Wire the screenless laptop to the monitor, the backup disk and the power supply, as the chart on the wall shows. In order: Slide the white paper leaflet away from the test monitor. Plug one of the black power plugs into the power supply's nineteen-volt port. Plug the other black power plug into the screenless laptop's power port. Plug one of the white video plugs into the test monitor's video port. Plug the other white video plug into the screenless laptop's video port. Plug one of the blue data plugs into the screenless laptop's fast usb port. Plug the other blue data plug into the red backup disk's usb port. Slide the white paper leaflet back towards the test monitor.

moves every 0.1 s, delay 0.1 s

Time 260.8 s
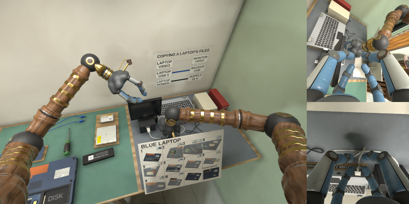C547 R524701375501597526415487551040t500470679i530500679m500530679r470500679e621613325 L484630383579560484558420488035t500527678i527500679m500473679r473500679e378627312

R500489499t500509496i488500495m500487494r513500494 L500497486516511502500t500492496i487500494m500514494r513500494
R501483499t500501500i499500500m500499500r502500500 L500495478524517503500t500499500i497500499m500503499r503500499
R501478500499500500500t500506497i491500496m500491496r509500496 L500494473529522504500t500494498i492500496m500509496r509500496
R500474503492500500500t500498502i503500503m500504503r496500503e496483512 L500494470531525506500t500490495i487500493m500514492r514500493e491492499
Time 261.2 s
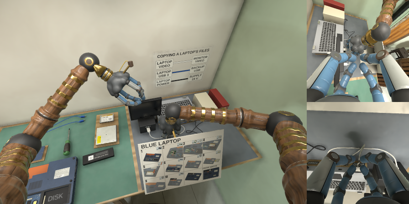C547 R524696375501597526415487551028t500476677i523500677m500523677r478500677e622611325 L484629376573567487555430455022t500523677i520500675m500481676r481500676e377627310

R499472505485500500500t500503499i495500498m500496498r504500498 L500494471530526506500t500503502i506500503m500494503r494500503e490490500
R499470507483500500500t500508496i488500494m500488494r512500494 L499495472528528506500e492490502
R498468508484500501500t500498501i503500501m500503502r496500502 L499495472527529507500e493489503
R498462509490500501500t500495503i507500504 L499494472526529508500e494487505
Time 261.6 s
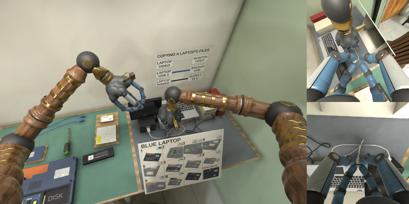C547 R524683377500600506415497552014t500482675i515500674m500515673r485500674e620603331 L483627364562578492532465412026t500524678i522500677m500478678r478500677e373624309

R498458508 L499494473525530508500e495484507
R501457507500497500500 L499495477524532509500e495482509
R505457507502493501500 L497494485522532509500e496479512
R509457506503488503500 L493494495520533510500e496476514
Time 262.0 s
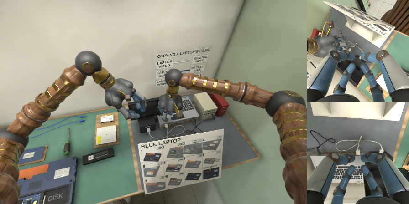C547 R524665380500600501413499550030t500475679i525500679m500525679r475500679e618594336 L482625354549587499489505401031t500525679i525500678m500475679r475500678e370618311

R512458504503485503500 L490494505520533510500e497474514
R513459504504483503500 L486494518519534511500
R513458503505483503500 L482494530517534512500
R513458503504485502500 L480493536515535512500
